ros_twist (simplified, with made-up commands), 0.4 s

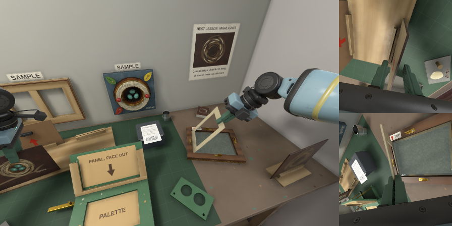R 652 -95 166, 10 54 -84, 12 -84 -53, 2. L 363 574 143, -15 18 -97, -77 -64 0, 31. Base. Camera 184 18 522, 79 17 -59, 21 -98 0

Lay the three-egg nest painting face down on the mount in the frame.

right_twist: {linear: {x: -0.001, y: 0.000, z: -0.001}, angular: {x: 0.00, y: 0.01, z: 0.00}}
right_gripper: {position: 0.035}
left_twist: {linear: {x: 0.001, y: 0.001, z: -0.003}, angular: {x: 0.00, y: 0.00, z: 0.00}}
left_gripper: {position: 0.000}
cmd_vel: {linear: {x: 0.000, y: 0.000}, angular: {z: 0.000}}
